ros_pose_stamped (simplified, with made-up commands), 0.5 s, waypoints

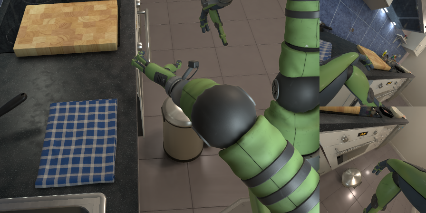R 182 -666 817, -15 20 -97, 34 -91 -24, 118, tips 15 -28 141, 23 110 144, 6 110 144. L 388 -505 863, -10 -92 -37, -97 18 -19, 104, tips 15 19 143, 23 -100 144, 6 -100 144. Camera 427 351 1624, -2 -65 -76, -100 7 -2
right_pose: {position: {x: 0.1818, y: -0.6664, z: 0.8167}, orientation: {x: -0.976, y: -0.179, z: 0.058, w: 0.112}}
right_gripper: {position: 0.1181}
right_thumb: {thumb_x: 0.0151, thumb_y: -0.0278, thumb_z: 0.1408}
right_index: {index_x: 0.0231, index_y: 0.1102, index_z: 0.1438}
right_middle: {middle_x: 0.0061, middle_y: 0.1104, middle_z: 0.1437}
left_pose: {position: {x: 0.3878, y: -0.5049, z: 0.8634}, orientation: {x: 0.488, y: -0.668, z: 0.416, w: 0.377}}
left_gripper: {position: 0.1041}
left_thumb: {thumb_x: 0.0152, thumb_y: 0.0188, thumb_z: 0.1427}
left_index: {index_x: 0.0228, index_y: -0.1002, index_z: 0.1437}
left_middle: {middle_x: 0.0060, middle_y: -0.1004, middle_z: 0.1436}

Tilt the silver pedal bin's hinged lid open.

right_pose: {position: {x: 0.1723, y: -0.6840, z: 0.8041}, orientation: {x: -0.989, y: -0.076, z: 0.008, w: 0.129}}
left_pose: {position: {x: 0.3331, y: -0.5489, z: 0.7963}, orientation: {x: 0.572, y: -0.552, z: 0.446, w: 0.412}}
left_gripper: {position: 0.1044}
left_thumb: {thumb_x: 0.0152, thumb_y: 0.0196, thumb_z: 0.1428}
left_index: {index_x: 0.0228, index_y: -0.1004, index_z: 0.1437}
left_middle: {middle_x: 0.0060, middle_y: -0.1001, middle_z: 0.1436}
